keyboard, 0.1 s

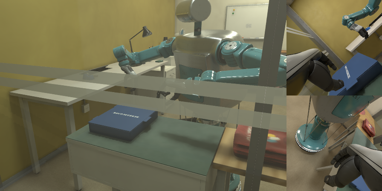R -94 369 1333, -23 97 9, 82 25 -52, 36, tips 15 21 124, 21 71 125, 4 72 125. L 82 318 949, -50 83 26, 73 56 -38, 20, tips 15 -22 125, 15 -72 126, 6 -43 74. Base. Camera 471, -1 30 95, 100 2 0

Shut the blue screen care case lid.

esc
